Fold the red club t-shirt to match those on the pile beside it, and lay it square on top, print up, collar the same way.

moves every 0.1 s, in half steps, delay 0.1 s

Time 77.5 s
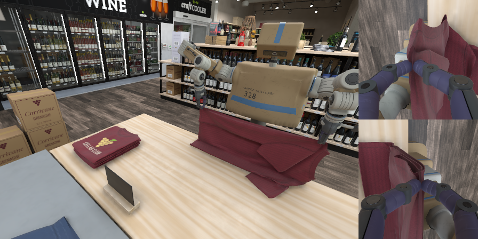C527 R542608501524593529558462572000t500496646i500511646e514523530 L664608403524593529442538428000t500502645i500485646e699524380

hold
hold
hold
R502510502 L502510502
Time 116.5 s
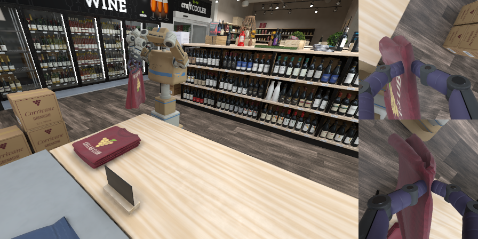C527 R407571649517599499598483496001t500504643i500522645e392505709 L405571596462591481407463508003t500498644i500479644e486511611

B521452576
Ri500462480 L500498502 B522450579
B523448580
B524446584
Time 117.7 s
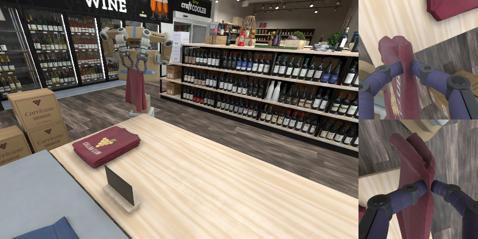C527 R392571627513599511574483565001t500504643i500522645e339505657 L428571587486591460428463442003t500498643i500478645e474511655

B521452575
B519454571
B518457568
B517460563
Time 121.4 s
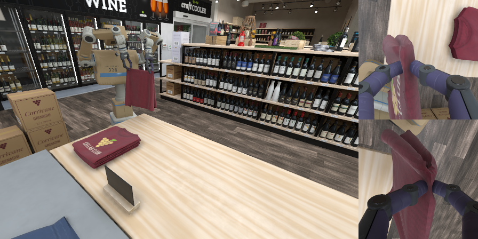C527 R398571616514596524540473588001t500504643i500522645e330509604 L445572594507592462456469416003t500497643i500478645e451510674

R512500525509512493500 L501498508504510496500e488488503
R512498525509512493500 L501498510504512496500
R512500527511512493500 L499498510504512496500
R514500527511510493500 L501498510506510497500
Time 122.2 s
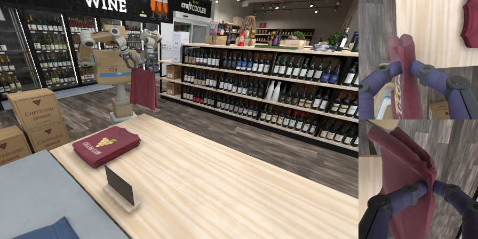C527 R405572627527591533551458575001t500505643i500522645e330516596 L447572598506595468441477422003t500497643i500478645e449508675

R512498527511512493500 L501498508504510496500
R512498525509510493500 L501498508506510495500
R512500525509510493500 L501498510506512495500
R512500527511512493500 L501498510504512496500
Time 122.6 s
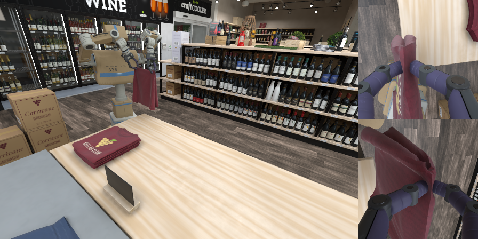C527 R408572632533587536555451568001t500505643i500522645e331519594 L448572599506595471435482426003t500497643i500477645e448507675

R512500527511512493500 L501498508504510496500
R512500525509512493500 L501498508504510496500
R512498527509512493500 L501498510506510497500
R510498527511510493500 L501498510506512497500
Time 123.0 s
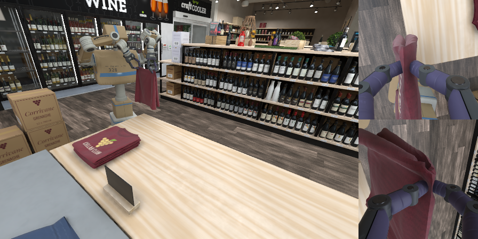C527 R411573638541583539558444559001t500505643i500522645e332523591 L448573601506596474429486431002t500497643i500477645e447507675

R510500525508510495500 L501498508504510496500i500539480
R507498517506506497500 L500500506502506496500
R499498508502502498500 L498498504
hold
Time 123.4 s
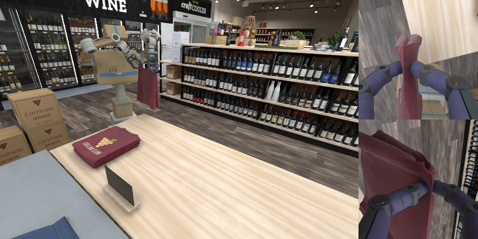C527 R414573642546579540560439552001t500505643i500522645e333527590 L449573602507597477424490436002t500497643i500477645e446506675

hold
hold
B502495501
B507487503
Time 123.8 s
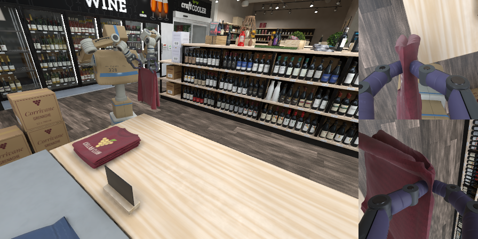C527 R414573642546579540560439552001t500505643i500522645e333527590 L449573602507597477424490436002t500497643i500477645e446506675

B512478506
B517468509
B522460510
B526453512
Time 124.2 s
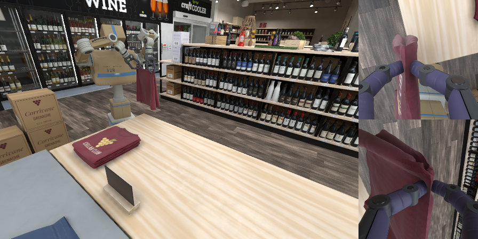C527 R408573633546579541558439553001t500505643i500522645e327527576 L444573593507597477425490434002t500497643i500477645e438506663

B529448514
B531444515
B532441515
B532441515
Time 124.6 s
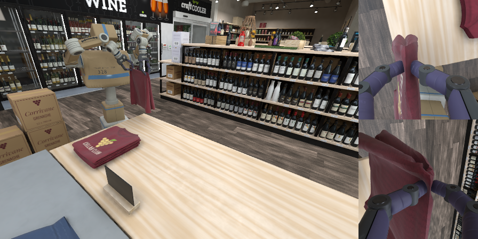C527 R397573613544579543556439555001t500505643i500522645e318527552 L435573575508597477428490431002t500496643i500477645e425506644

Ri500461479 B532442515
B530445514
B527451512
B524457511
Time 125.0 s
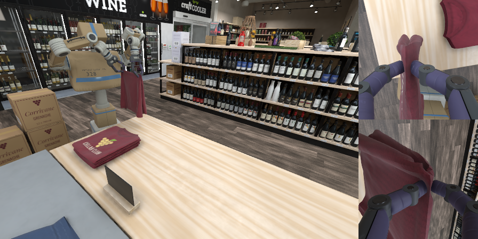C527 R386573590542579545554438558001t500505643i500522645e310527528 L425573554510597478431490428002t500496643i500477645e414506624

B519466509
B514474507
B508484504
B504493502
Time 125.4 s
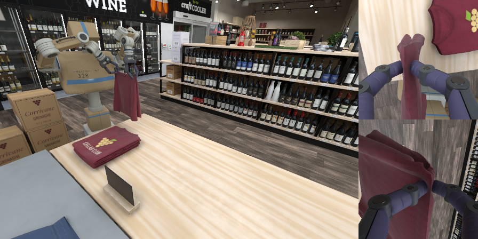C527 R380573578541579546552438559001t500505643i500522645e307527516 L420573542510597478433490426002t500496643i500477645e408506615

hold
hold
hold
hold
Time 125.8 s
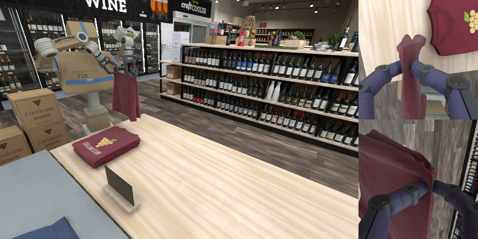C527 R380573578541579546552439559001t500505643i500522645e307527515 L421573542510597478433490426002t500496643i500477645e408506614

hold
hold
hold
hold
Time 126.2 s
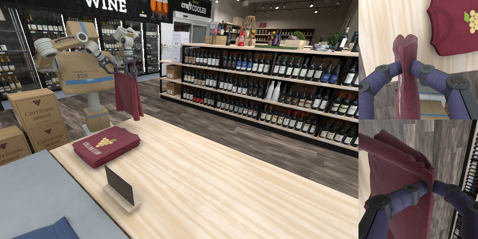C527 R380573577541579546552439559001t500505643i500522645e307527515 L421573542510597478433490426002t500496643i500477645e408506614

B502500500
B508500501
B515500502
B521500503
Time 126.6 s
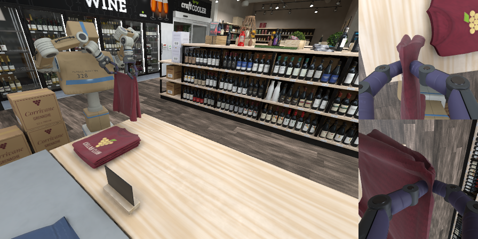C527 R381573577541579546552439559001t500505643i500522645e308527514 L421572542510597478433490426002t500496643i500477645e409506613

B528499504
R498498500 B533499504
B536500504
B539500505
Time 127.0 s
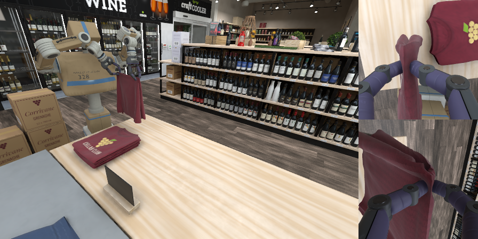C527 R390573566540579547552439560001t500505643i500522645e319527502 L431573532510597478434490425002t500496643i500477645e418506602

B541500506
B540500505
B539500505
B535499505
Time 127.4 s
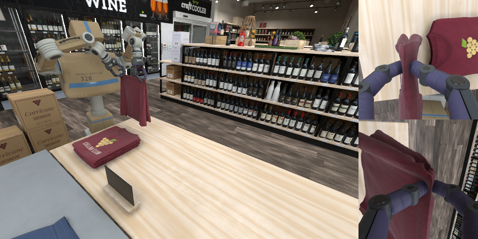C527 R400573556539579547551439560001t500505643i500522645e328527491 L441573522511597478435490424002t500496643i500477645e426506593

B530499504
B523500503
B517500502
B509500501
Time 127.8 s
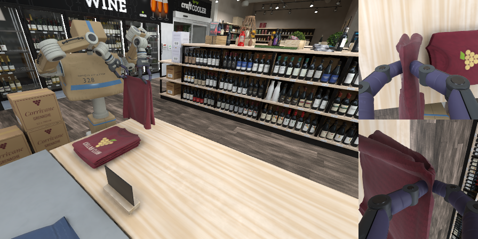C527 R409573546539579548550439561001t500505643i500522645e339527480 L451573512511597478436490424002t500496643i500477645e436506583

hold
hold
hold
hold
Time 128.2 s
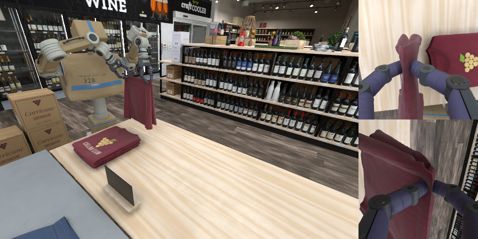C527 R410573545539579548550439561001t500505643i500522645e339527479 L452572512511597478436490424002t500496643i500477645e436506583

hold
hold
hold
hold
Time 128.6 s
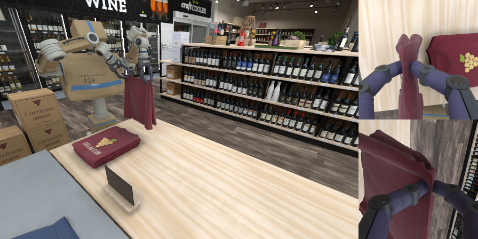C527 R410573545539579548550439561001t500505643i500522645e339527479 L452573511511597478436490424002t500496643i500477645e436506582

hold
hold
hold
hold
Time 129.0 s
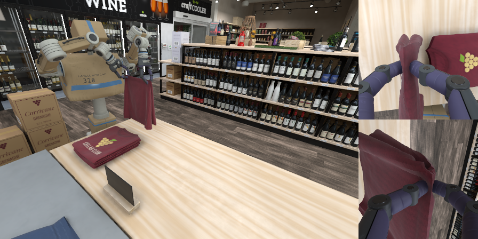C527 R410573545539579548550439561001t500505643i500522645e339527479 L452573511511597478436490424002t500496643i500477645e436506582

hold
hold
hold
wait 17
R498506498 L498508500
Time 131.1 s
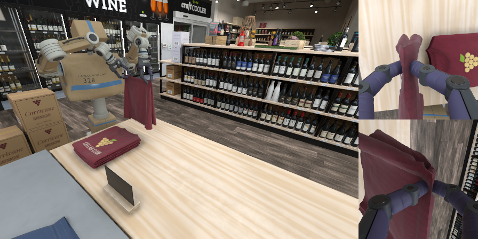C527 R410573545539579548550439561001t500505643i500522645e339527479 L452573511511597478436490424002t500496643i500477645e436506582

R498516496 L500518498498498500500
R494524496500498500500 L498524496
R493530493 L492528495498500500500
R489530491498500502500 L487530493
